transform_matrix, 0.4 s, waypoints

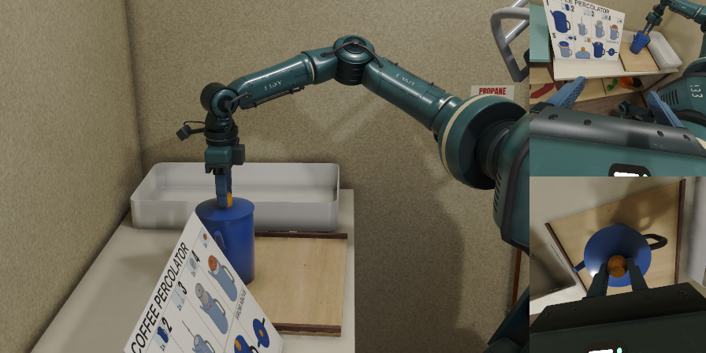R 503 -457 194, 0 -1 -100, -50 -86 1, 33. L 256 257 373, 45 -74 -50, -79 -59 17, 110. Base. Camera 905 884 771, -32 -88 -36, -93 36 -4
right matrix: 0.863 -0.505 0.002 0.503 -0.505 -0.863 -0.011 -0.457 0.007 0.009 -1.000 0.194; gripper: 0.033
left matrix: 0.421 -0.790 0.445 0.256 -0.318 -0.588 -0.743 0.257 0.849 0.171 -0.499 0.373; gripper: 0.110
base: 0.000 0.000 0.000

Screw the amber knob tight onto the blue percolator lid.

right matrix: 0.255 -0.967 0.005 0.503 -0.967 -0.255 -0.010 -0.456 0.011 -0.002 -1.000 0.190; gripper: 0.023
left matrix: 0.422 -0.790 0.445 0.256 -0.318 -0.588 -0.743 0.257 0.849 0.172 -0.499 0.373
base: 0.000 0.000 0.001
